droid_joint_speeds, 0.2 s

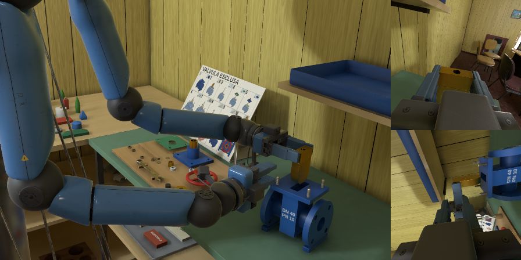R joints -9 -6 89 99 -38 -11, 540 -2 1026, 68 73 0, 0 0 -100, 25. L joints 8 9 73 96 -51 -100, 642 123 1024, 74 -68 -2, -68 -74 1, 58. Torso joints 800. Base. Camera 373 -938 1497, 0 93 -37, 100 1 2

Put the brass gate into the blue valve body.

[0.00, 0.00, 0.00, 0.00, 0.00, 0.00, 0.74, -0.04, 0.04, -0.11, 0.11, -0.01, -0.16, 0.49, 0.000, 0.000, 0.000, 0.00]
